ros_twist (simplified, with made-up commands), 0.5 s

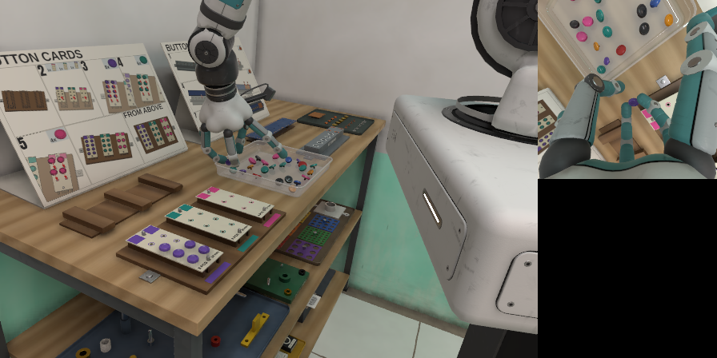R 424 -378 84, -12 -33 -93, 33 87 -36, 29, tips 0 -20 145, 104 -34 136, 15 18 146, -15 18 146, -104 -34 137. Base. Camera 264 410 393, 9 -91 -41, -99 -13 8

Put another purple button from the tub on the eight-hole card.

twist: {linear: {x: 0.024, y: 0.238, z: -0.004}, angular: {x: 0.19, y: -0.10, z: -0.42}}
gripper: {position: 0.026}
thumb: {thumb_x: 0.000, thumb_y: 0.000, thumb_z: 0.000}
index: {index_x: 0.000, index_y: 0.000, index_z: 0.000}
middle: {middle_x: 0.000, middle_y: 0.000, middle_z: 0.000}
ring: {ring_x: 0.000, ring_y: 0.000, ring_z: 0.000}
little: {little_x: 0.000, little_y: 0.000, little_z: 0.000}
cmd_vel: {linear: {x: 0.000, y: 0.000}, angular: {z: 0.000}}
